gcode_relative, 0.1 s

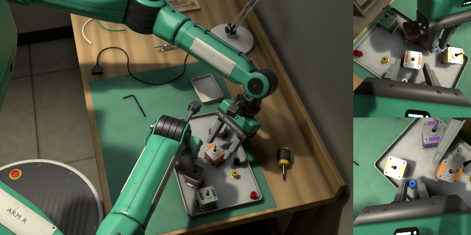R 574 -5 28, 14 39 -91, 94 -34 0, 25. L 669 -7 46, -43 -38 -82, -66 75 0, 57. Base. Camera 568 -699 1087, -1 60 -80, 100 4 1

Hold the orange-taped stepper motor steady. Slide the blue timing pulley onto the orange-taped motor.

T1 G91 G1 X-0.6 Y0.5 Z-1.3
T2 G91 G1 X-0.2 Y-0.4 Z-2.7
